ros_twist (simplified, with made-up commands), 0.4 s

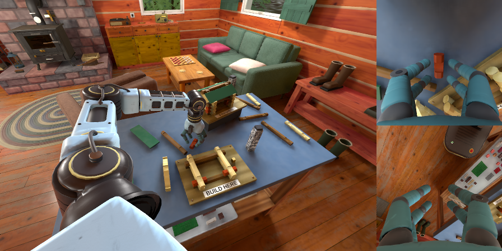R 397 -174 190, 1 -1 -100, -34 94 -1, 32, tips 19 -24 131, 19 24 131, -19 24 131, -19 -24 131. L 440 422 36, 0 0 -100, 41 -91 0, 32, tips 19 24 131, 19 -24 131, -19 -24 131, -19 24 131. Base. Head 50 42. Camera 107 65 572, 48 57 -67, 77 -64 0

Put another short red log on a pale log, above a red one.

right_twist: {linear: {x: 0.000, y: 0.000, z: 0.000}, angular: {x: 0.00, y: 0.00, z: 0.00}}
right_gripper: {position: 0.032}
right_thumb: {thumb_x: 0.000, thumb_y: 0.000, thumb_z: 0.000}
right_index: {index_x: 0.000, index_y: 0.000, index_z: 0.000}
right_middle: {middle_x: 0.000, middle_y: 0.000, middle_z: 0.000}
right_ring: {ring_x: 0.000, ring_y: 0.000, ring_z: 0.000}
left_twist: {linear: {x: 0.000, y: 0.000, z: -0.029}, angular: {x: 0.00, y: 0.01, z: 0.00}}
left_gripper: {position: 0.032}
left_thumb: {thumb_x: 0.000, thumb_y: 0.000, thumb_z: 0.000}
left_index: {index_x: 0.000, index_y: 0.000, index_z: 0.000}
left_middle: {middle_x: 0.000, middle_y: 0.000, middle_z: 0.000}
left_ring: {ring_x: 0.000, ring_y: 0.000, ring_z: 0.000}
cmd_vel: {linear: {x: 0.000, y: 0.000}, angular: {z: 0.000}}
head: {pan: 0.00, tilt: 0.00}
